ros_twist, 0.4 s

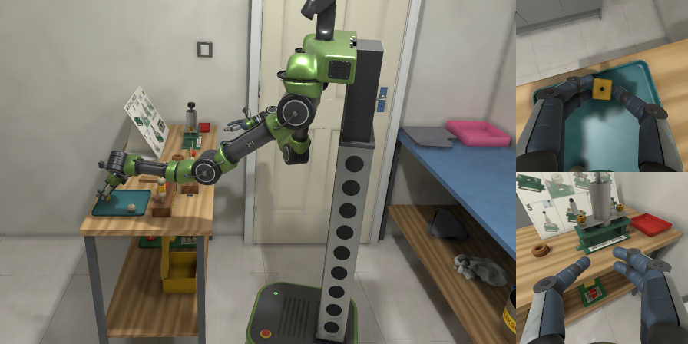R 503 -555 121, 93 -14 -34, -15 -99 0, 32, tips 0 -26 146, 12 24 147, -12 24 147. L 829 135 38, 54 -6 -84, -11 -99 0, 23, tips 0 20 145, 12 -19 147, -12 -20 147. Base. Camera -45 1581 904, 16 -89 -42, -98 -20 4

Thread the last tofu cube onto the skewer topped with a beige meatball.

right_twist: {linear: {x: 0.000, y: 0.000, z: 0.000}, angular: {x: 0.00, y: 0.00, z: 0.00}}
right_gripper: {position: 0.032}
right_thumb: {thumb_x: 0.000, thumb_y: 0.000, thumb_z: 0.000}
right_index: {index_x: 0.000, index_y: 0.000, index_z: 0.000}
right_middle: {middle_x: 0.000, middle_y: 0.000, middle_z: 0.000}
left_twist: {linear: {x: -0.093, y: -0.119, z: 0.123}, angular: {x: 0.00, y: 0.00, z: 0.18}}
left_gripper: {position: 0.008}
left_thumb: {thumb_x: 0.000, thumb_y: 0.000, thumb_z: 0.000}
left_index: {index_x: 0.000, index_y: 0.000, index_z: 0.000}
left_middle: {middle_x: 0.000, middle_y: 0.000, middle_z: 0.000}
cmd_vel: {linear: {x: 0.000, y: 0.000}, angular: {z: 0.000}}
